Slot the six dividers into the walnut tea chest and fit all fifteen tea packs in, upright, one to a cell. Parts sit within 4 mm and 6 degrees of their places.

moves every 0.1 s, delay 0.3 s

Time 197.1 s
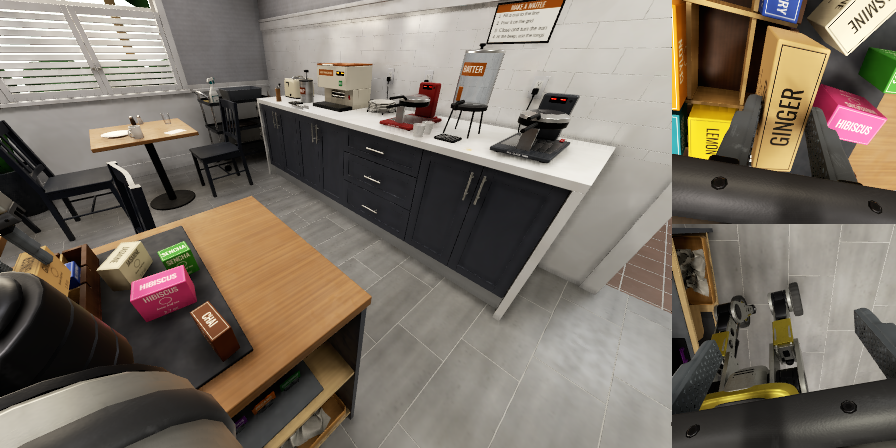C536 R574555253500600500581500441110e619512197 L370578326517598510575480563037e384539255 E535535

hold
L500502500
L499514500
L499525500
L500520500
L502509501
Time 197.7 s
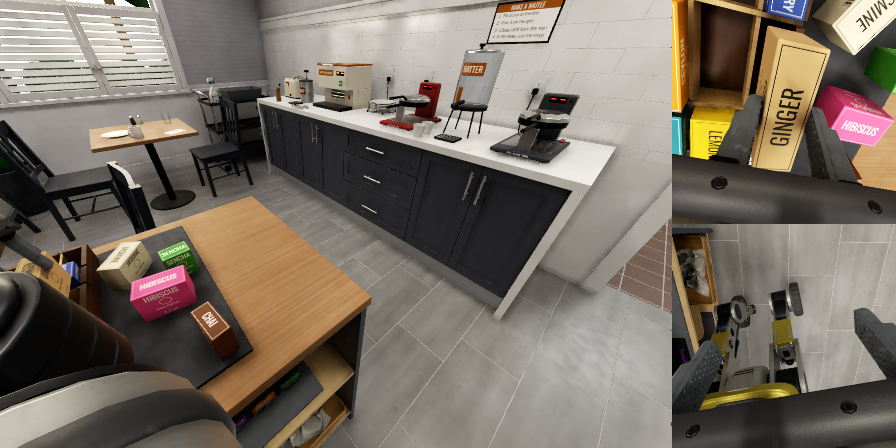C536 R574555253500600500581500441110e619512197 L370580325517598511575480563037e384540253 E535535

L501503501
L501503501
L500503501
L500502502
L500502501
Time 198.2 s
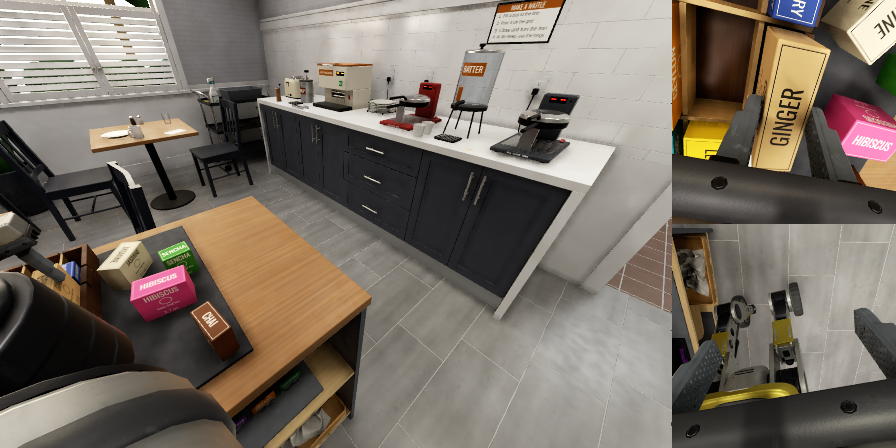C536 R574555253500600500581500441110e619512197 L370588326517598510575481563037e385542252 E535535

L500504501501500500500
L501508500502500501500
L501512498502500501500
L502518498502500501500
L501522499502500501500e503513493
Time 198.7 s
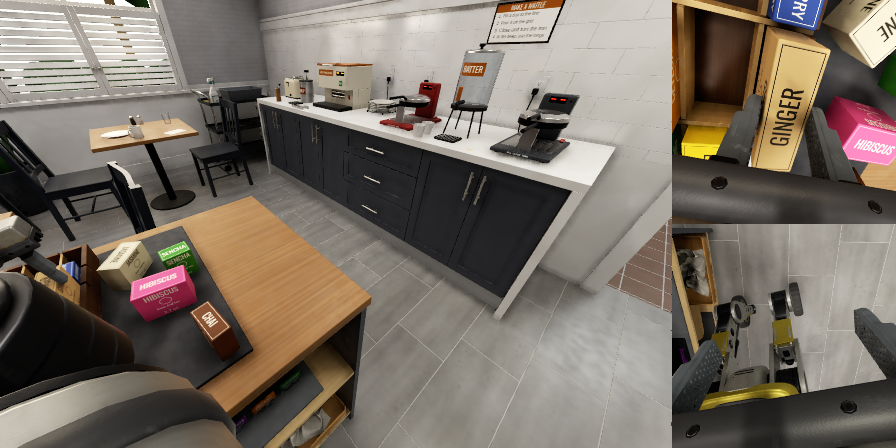C536 R574555253500600500581500441110e619512197 L370589326516598510576481563037e385543252 E535535

L500517499
L500510500
L500504500
hold
hold
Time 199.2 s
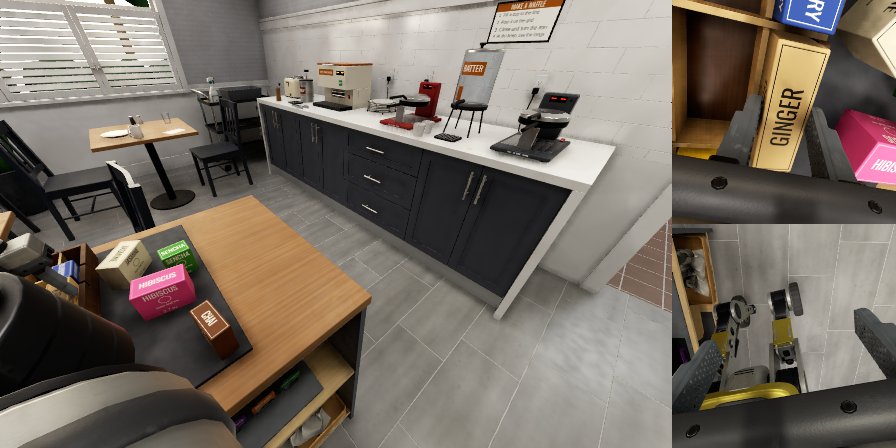C536 R574554253500600500581500441110e619511197 L370597325514598513576480562037e386547249 E535535

L500501500500500500509
hold
hold
hold
L500497499
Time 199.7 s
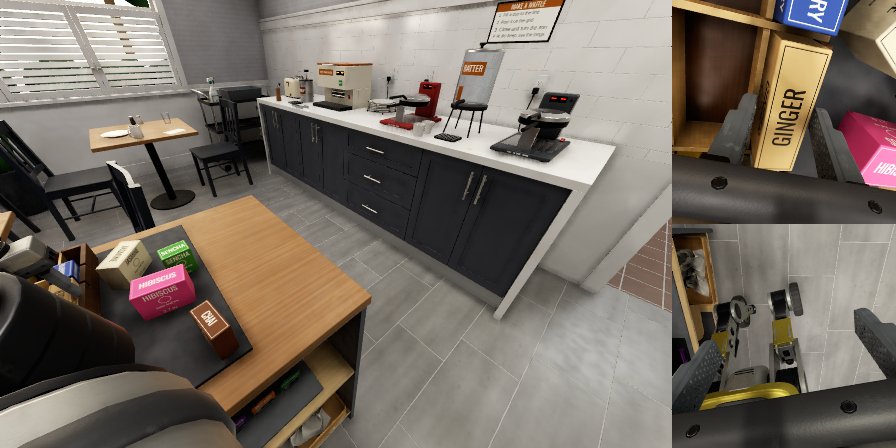C536 R574554253500600500581500441110e619511197 L370598325514598514576480562046e386547249 E535535

L502483499
L504470499500501500505
L508476498501506502500
L511490497501511505506
L510498497501514506500
L507500498502516507506
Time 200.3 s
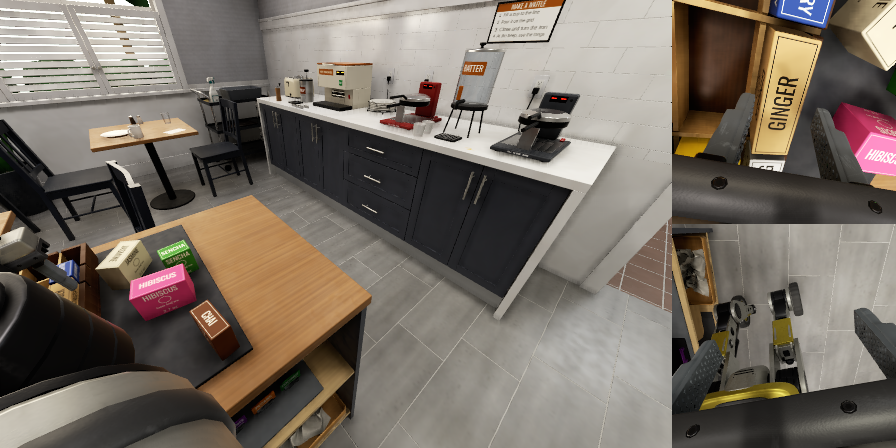C536 R574554253500600500581500441110e619511197 L371592325514598514576480561051e386544249 E535535

L506501498502517507500e502502494
L507502498502517507500e502503494
L507502498502517507500e502501494
L507502498502516507500e501493494
L506501500501513505500e499465493
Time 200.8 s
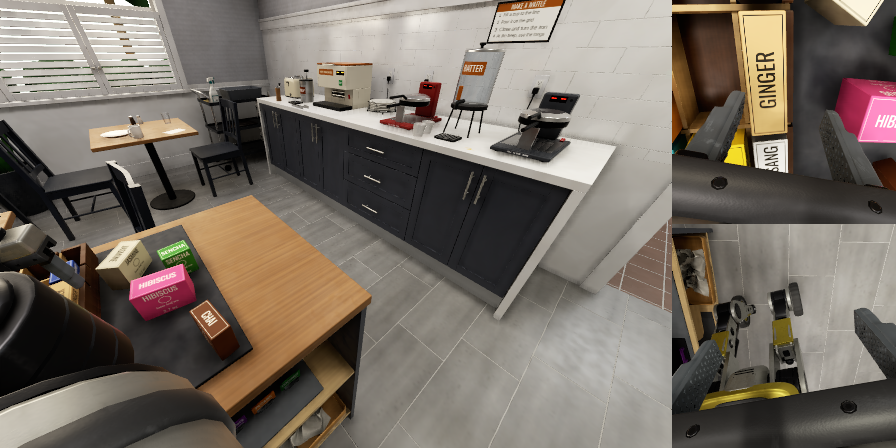C536 R574554253500600500581500441110e619511197 L376589323507599514592488538063e386543245 E535535

L504501500501508503503e500436500
L503500499501505502500e504429507
L504500499501505502500e508440510
L503500499501505502500e510451513
L503501499501505502500e511458515
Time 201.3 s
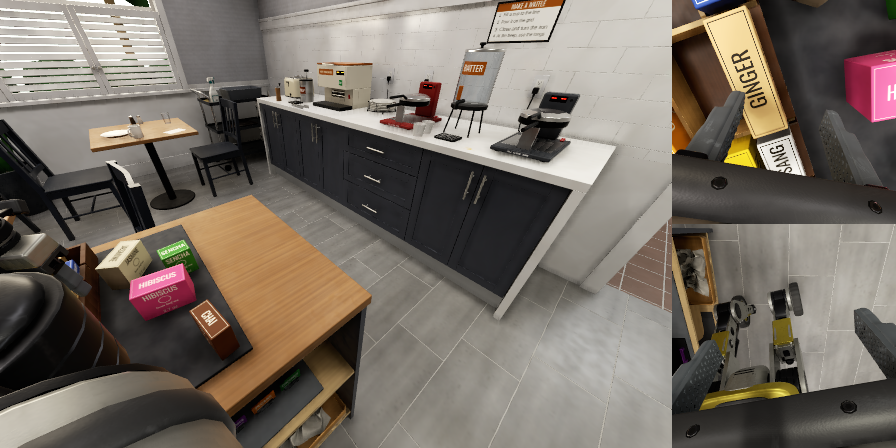C536 R574553253500600500581500441110e619511197 L379590323500599516599498513066e387529242 E535535

L504501499501506503500e512463516
L502501499500505502500e508476512
hold
L500500500
hold
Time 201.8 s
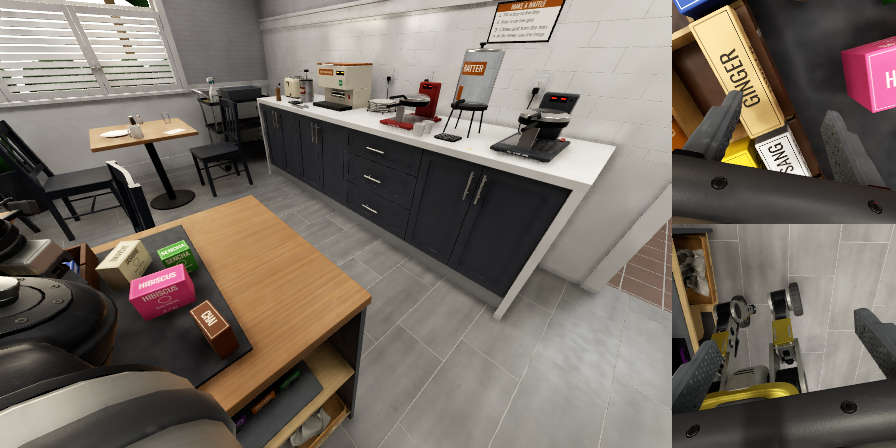C536 R574554253500600500581500441110e619511197 L381590322497598518600502503066e392502250 E535535

hold
hold
B500500497
B500500485
B500500468
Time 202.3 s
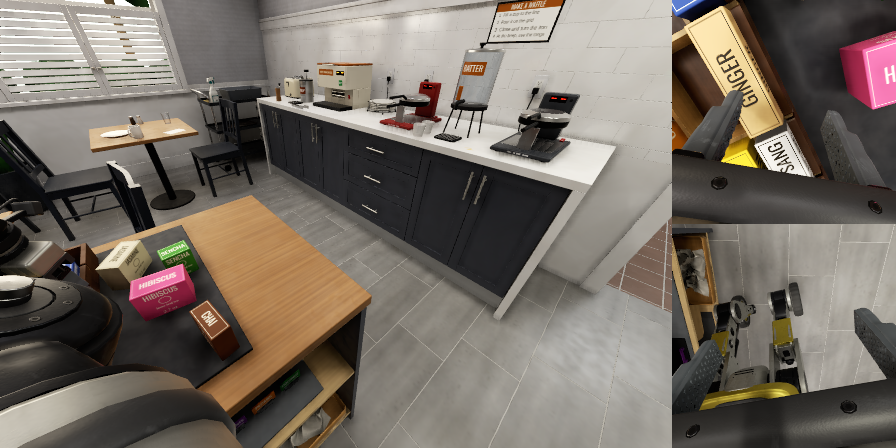C536 R574554253500600500581500441110e619511197 L381591322497598517600503501066e393500251 E535535

L501500501 B500500452
R501500499 B500500443
B500500440
L500500500 B500500446
B500500458
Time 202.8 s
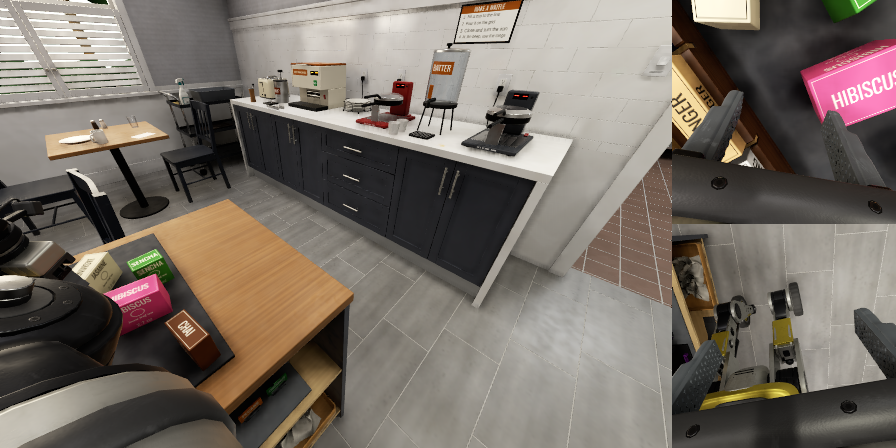C536 R574554253500600500581500441110e619511200 L381591322497598517600503502066e392500249 E535535

B500500476
R499500501 B496500493
L499500499 B485500501
B470500502
B461500501
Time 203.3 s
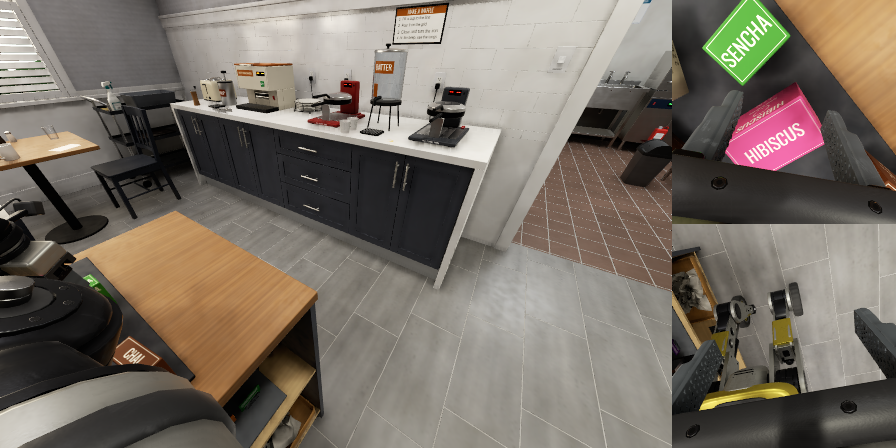C536 R575554253500600500581500441110e619511197 L381591322497598517600503502066e393500251 E535535

B463500500
B476500500
B492500502
B501500512
B503500526
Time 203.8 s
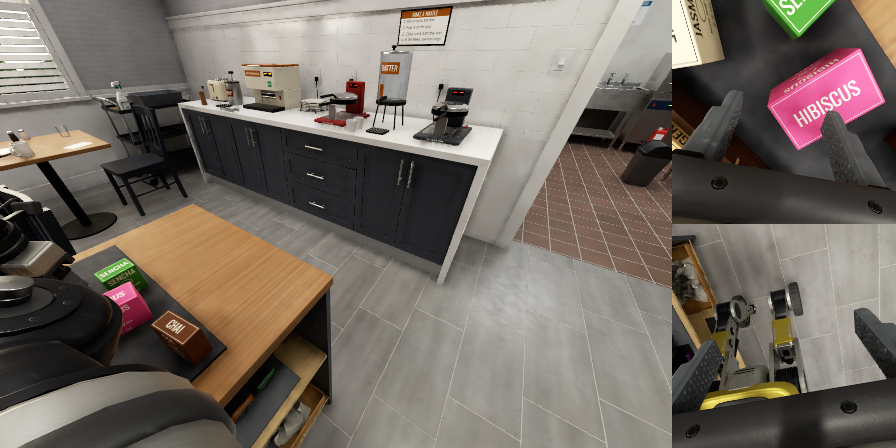C535 R575554253500600500581500441110e620511199 L381591322497598518600503501066e394500253 E535535

L499500499e505490506 B501500540
L498500498e506488507 B500500551
R500500501 Le504492504 B500500561
L499500500 B500500568
B499500572
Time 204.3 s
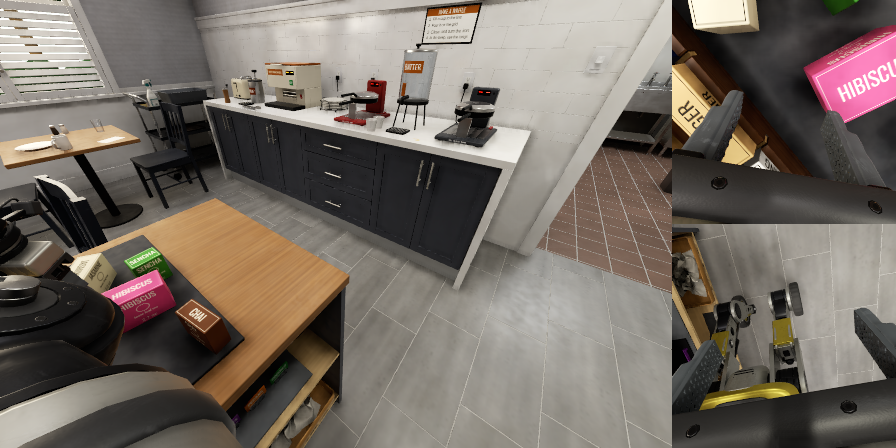C536 R574553253500600500581500441110e618511195 L381590322497598517600503502066e394498254 E535535

R499500500 Le501497502 B499500572
L500500499 B500500570
B500500564
B500500556
B500500546
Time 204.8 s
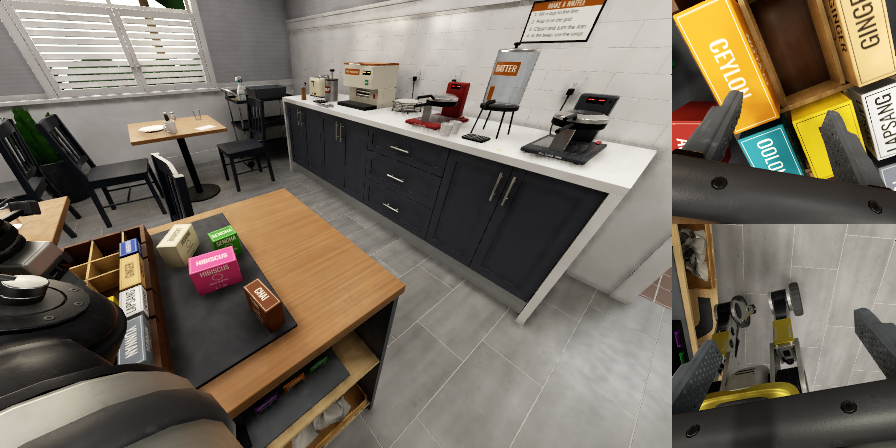C536 R574553253500600500581500441110e618511194 L381590322497598517600503502066e396496256 E535535

L500500501e498503498 B500500533
R501500499 L501500501e497505496 B500500519
L501500501e498505496
L501500501e495512492
Le496509493
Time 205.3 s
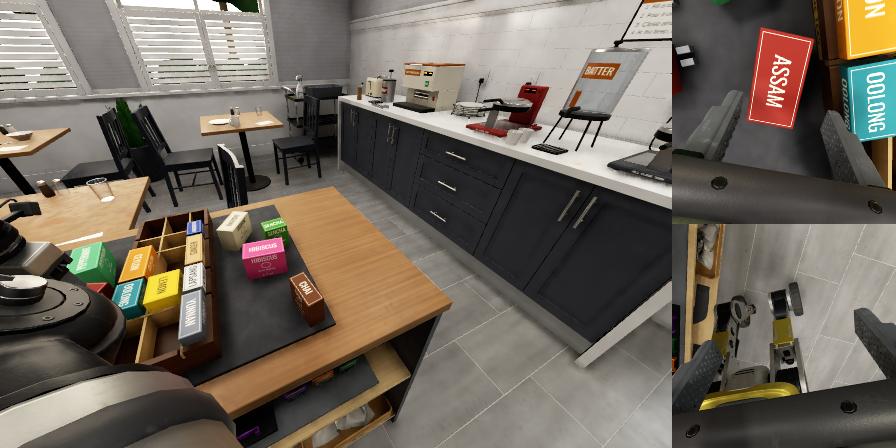C536 R574554253500600500581500441110e619511197 L381591322497598518600503501066e395496254 E535535

hold
hold
hold
L497512508501499500500
L495524515501498500497
L496526513
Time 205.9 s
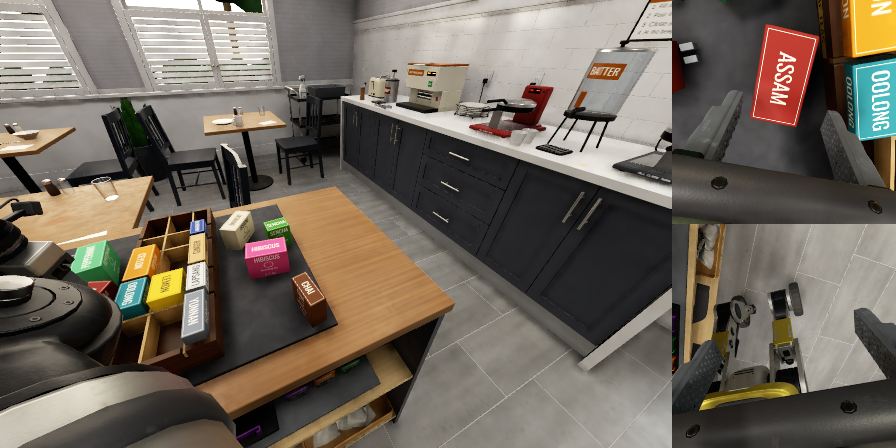C536 R574554253500600500581500441110e619511197 L381591322497598517600503502066e393500251 E535535

L498520507500500500497
L500510502
hold
hold
L500500500500500501497
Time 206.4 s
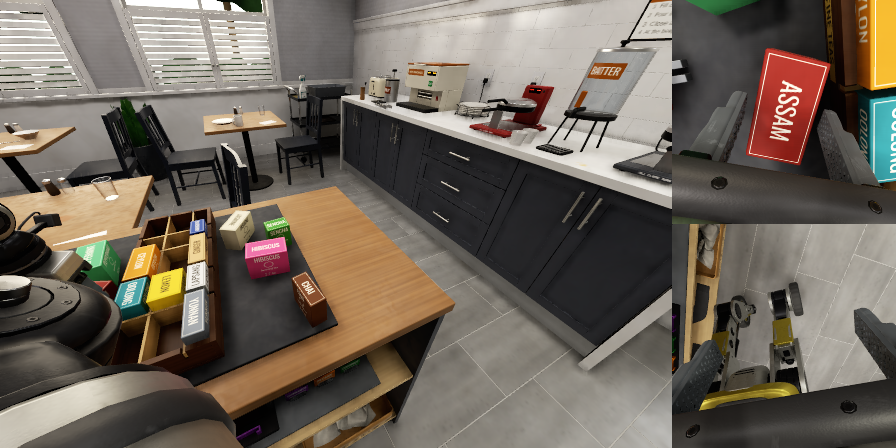C536 R574554253500600500581500441110e619511197 L380600327497598518600502503060e390504258 E535535

hold
L500500500500500500497
hold
L500500500500500500497
hold
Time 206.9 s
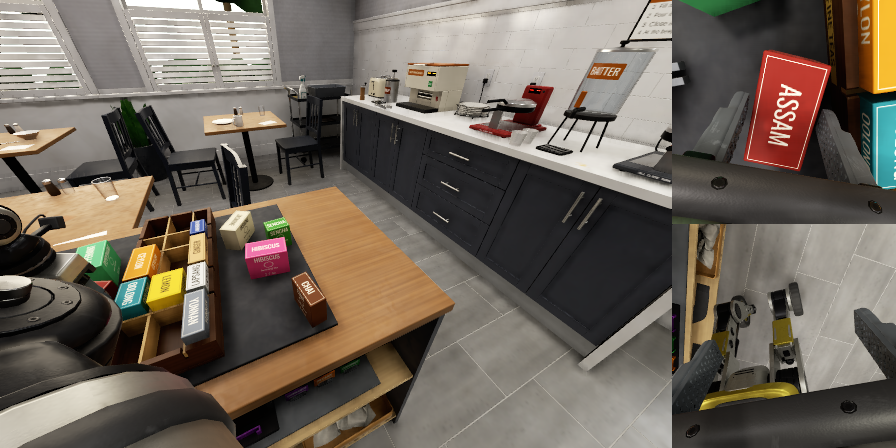C536 R574554253500600500581500441110e619511197 L380601327496598518600503503057e390504259 E535535

L500500500500500500497
hold
L500500500500500500497
hold
L500498500
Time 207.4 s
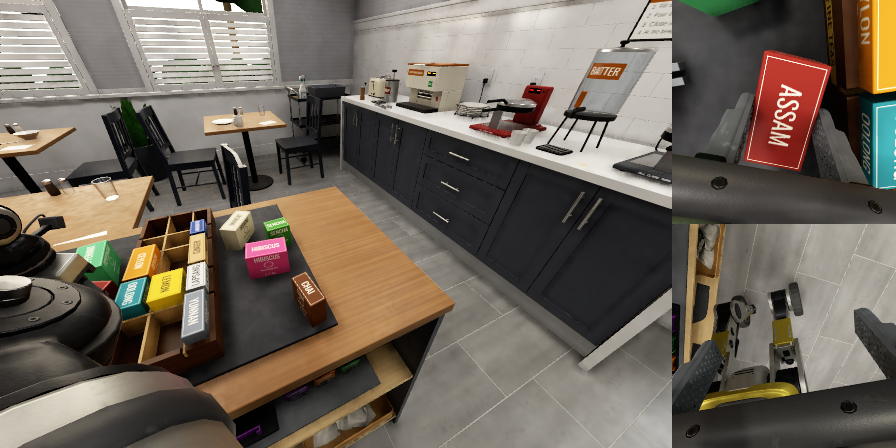C536 R574554253500600500581500441110e619511197 L380601327496598518600503503048e390504259 E535535

L500486500500500500497
L500472500
L500460500
L500454502
L499457513500498500500
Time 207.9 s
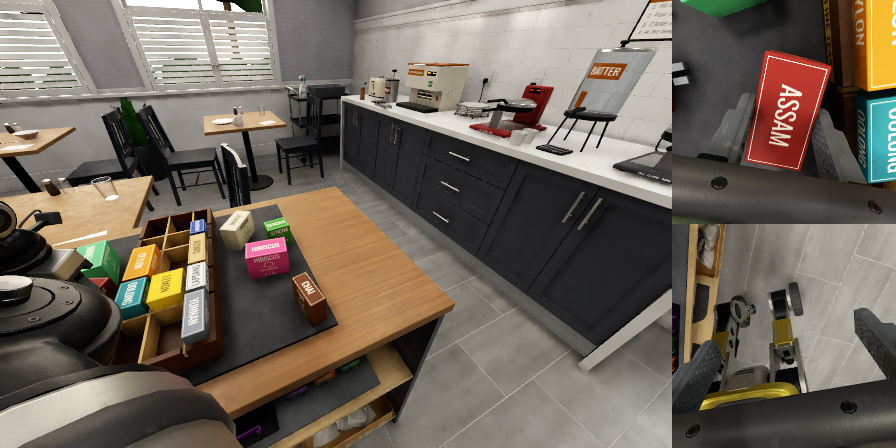C536 R574554253500600500581500441110e619511197 L380597327496598518600503503046e390504258 E535535

L498465526500496499500
L497480540500493499500
L496492549500491500500
L496499553500490500500
L496500554501491500500
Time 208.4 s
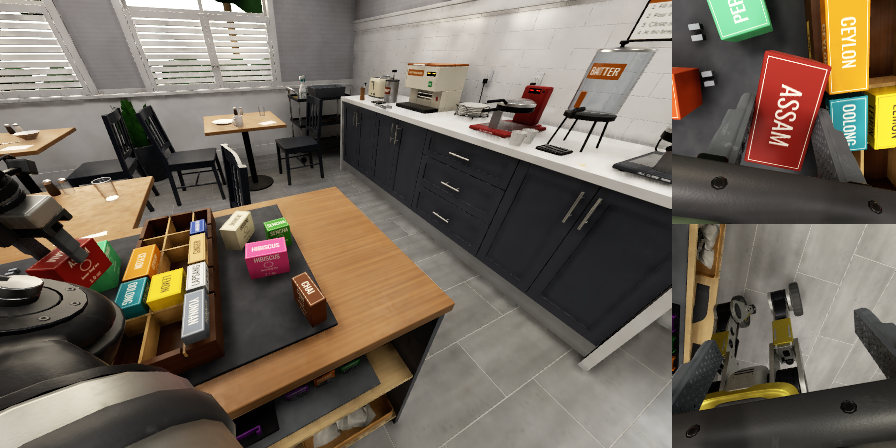C536 R574554253500600500581500441110e619511197 L379576335496598518600503507046e393498256 E535535

L495500554501491501500
L495499553500491501500
L496499553500491501500
L496500551501492501500
L497501535501494500500
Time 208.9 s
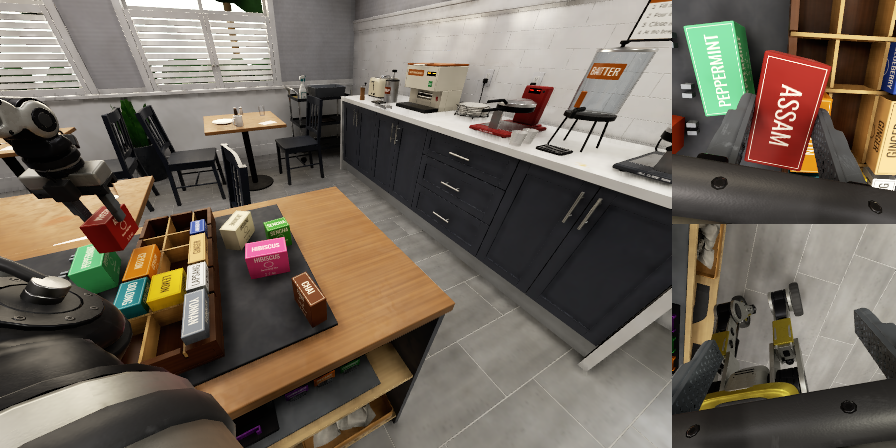C536 R574554253500600500581500441110e619511197 L377575364493598517597503525046e392504282 E535535

L498502519501496500500
L498500512501498501500
L499500512501498501500
L500500514e505522513
L500498516501500501500e507536517
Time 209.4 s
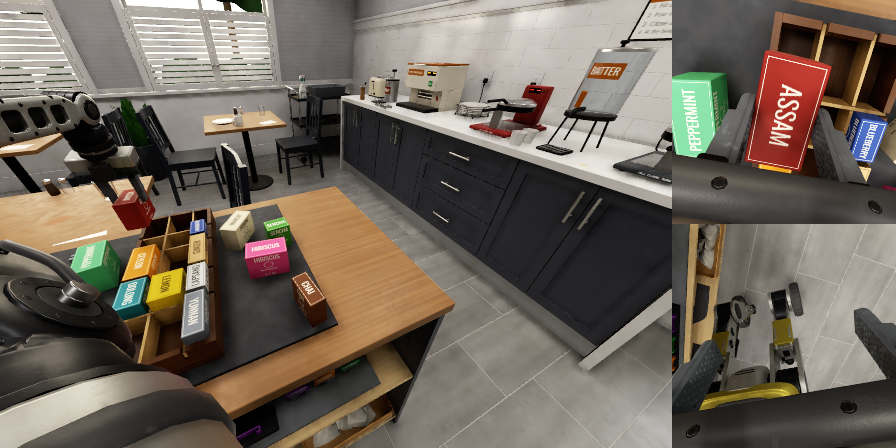C536 R574554253500600500581500441110e619511197 L376575383491598516593503536046e397518303 E535535

L498501511500498501500e511544519
L497510506499496500500e512535516
L498515505e511522512
L499510504
L500503502
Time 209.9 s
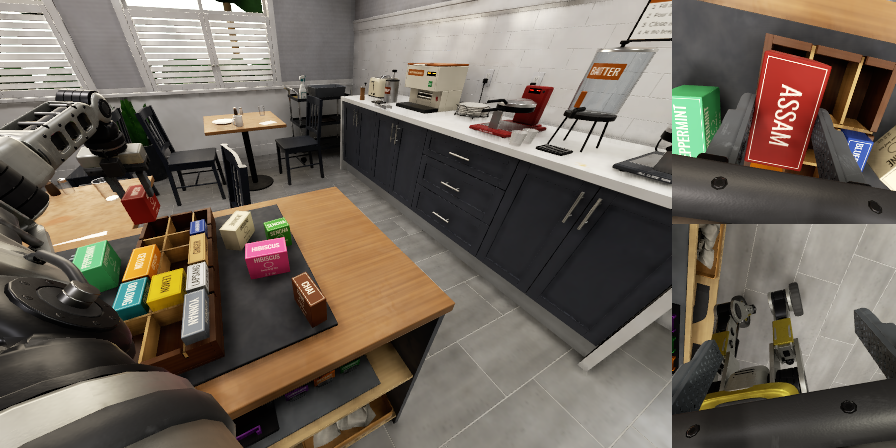C536 R574554253500600500581500441110e619511197 L376576389490598516592503539046e401533312 E535535

hold
hold
L500514500
L500527500
L498520501
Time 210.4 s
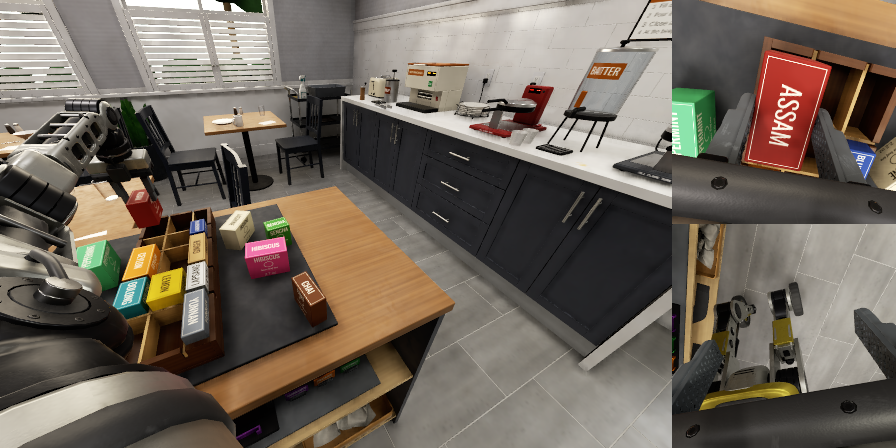C536 R574553253500600500581500441110e619511197 L375580391489598515592504540046e404539315 E535535

L498507502
L499503501
L500506500
L500510500
L501514500
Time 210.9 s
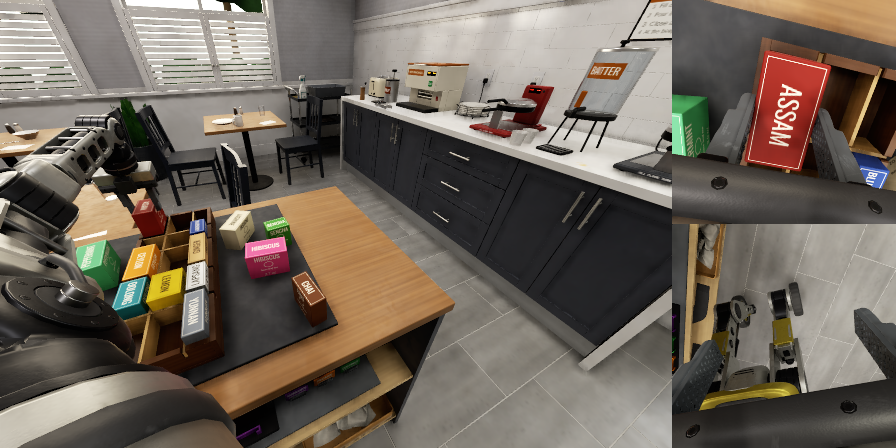C536 R574553253500600500581500441110e619511197 L375588391490598516592503540046e404540314 E535535

L501519499
L501522500
L500517500
L500510500
hold
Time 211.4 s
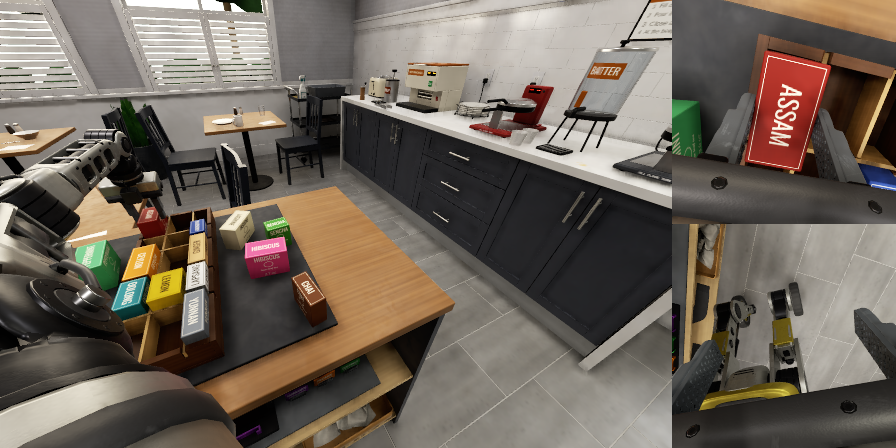C536 R574553253500600500581500441110e619511197 L375595391489598515591504540046e403542314 E535535

hold
hold
L500502500500500499509
hold
hold
L500499500
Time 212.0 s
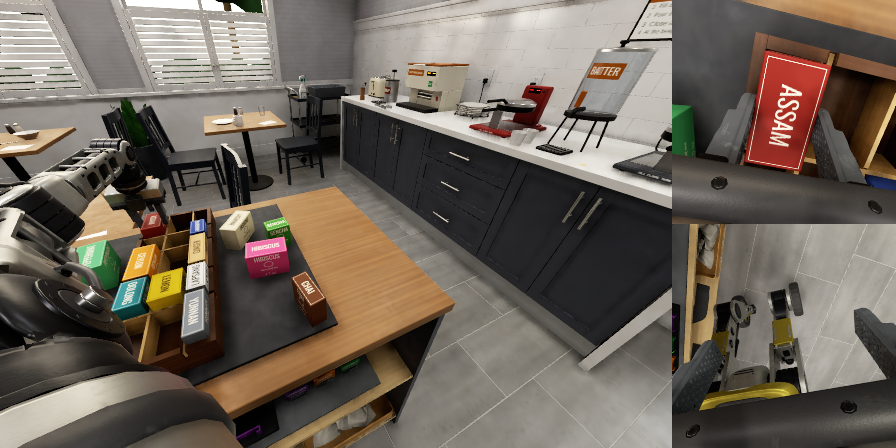C536 R574553253500600500581500441110e619511197 L375599391489598516592503540046e404544314 E535535

L500489500
L500471500
L500459500
L500456500
L500460500
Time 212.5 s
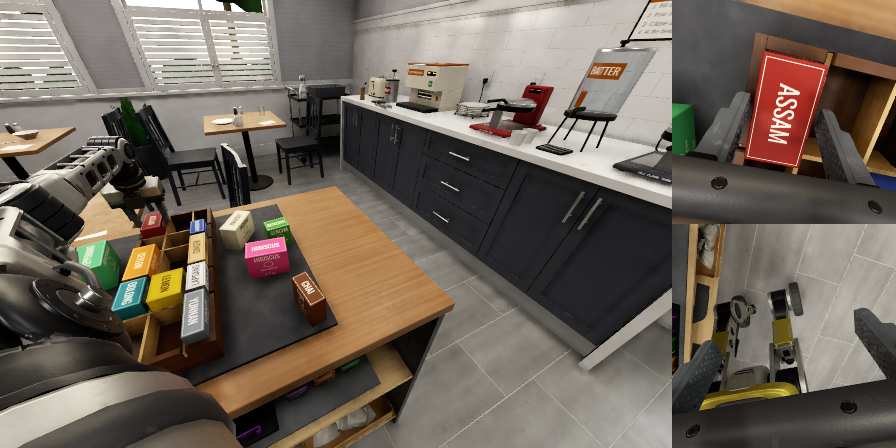C536 R574553253500600500581500441110e619511197 L375596391490598516592503540055e404544314 E535535

L500468500
L500478500
L500489500
hold
hold
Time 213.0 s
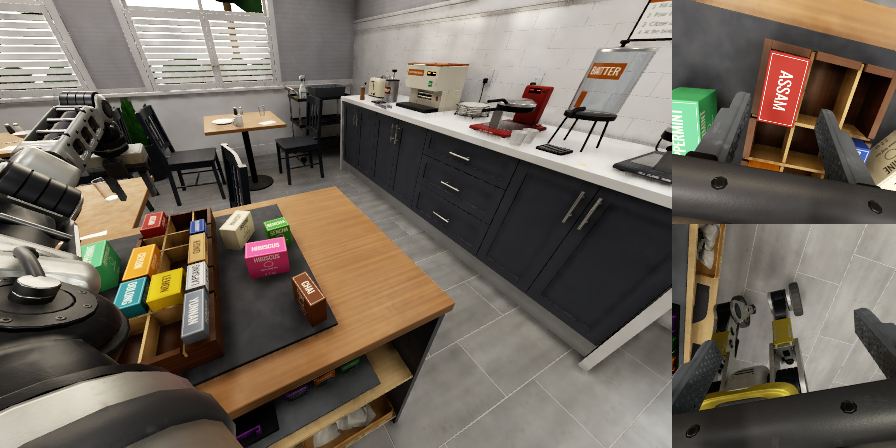C536 R574553253500600500581500441110e619511197 L375575391490598516592503540055e405538316 E535535

hold
hold
hold
L501501501
hold
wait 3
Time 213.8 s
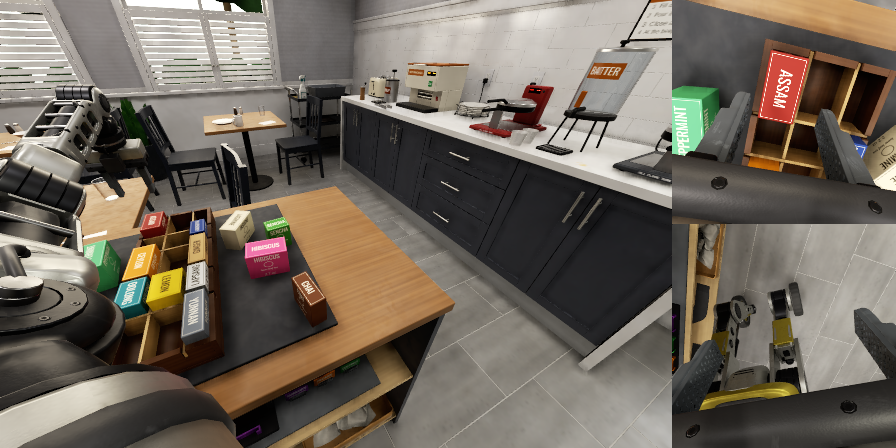C536 R574553253500600500581500441110e619511197 L375574391490598516592503540055e406538317 E535535

L503499502
L508496506501500500500
L516494510502499500500
L524491514504498500500e501500501
L533488517505498499500e501499500
L541486518505498498500e504499503
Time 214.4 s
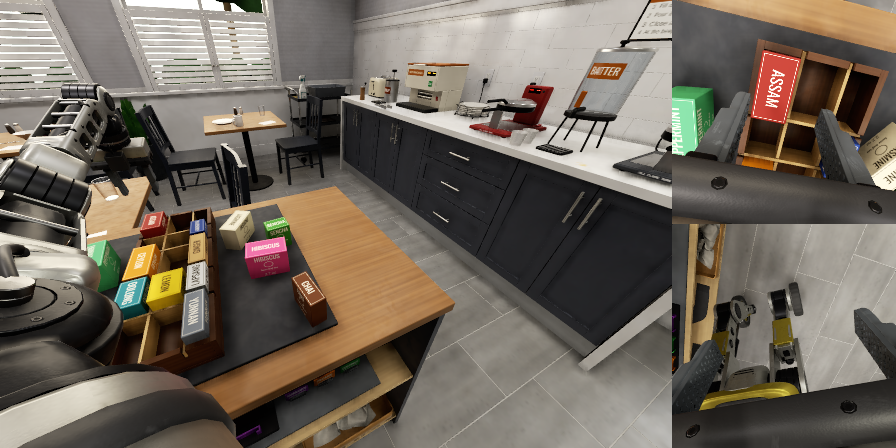C536 R574553253500600500581500441110e619511197 L378573393490598517591502540055e407538318 E535535

L551485518506498497500e505501505
L559485517506498496500e506501505
L567485513506498495500e507500507
L574485507505498494500e507501505
L580487499504499494500e508500507
